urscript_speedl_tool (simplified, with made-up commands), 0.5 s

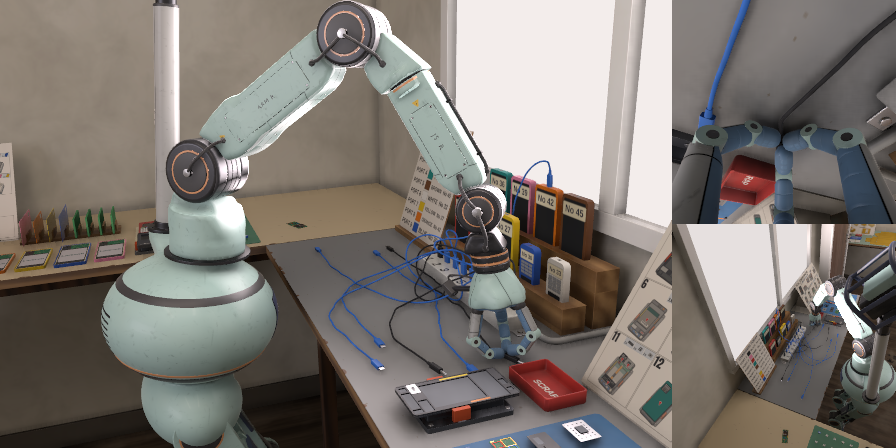R 261 510 908, 16 98 -16, 95 -11 30, 4, tips 0 -13 132, 5 5 132, -9 5 129. Base. Camera 515, -1 29 96, 100 4 0

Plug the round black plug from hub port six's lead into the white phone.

speedl(in_tool([-0.016, 0.007, -0.076, 0.00, 0.00, 0.00]), a=5)
rq_move(255)
set_thumb([0.000, -0.001, 0.002])
set_index([-0.001, 0.000, 0.001])
set_middle([-0.001, 0.001, 0.002])
set_base([0.000, 0.000, 0.000])
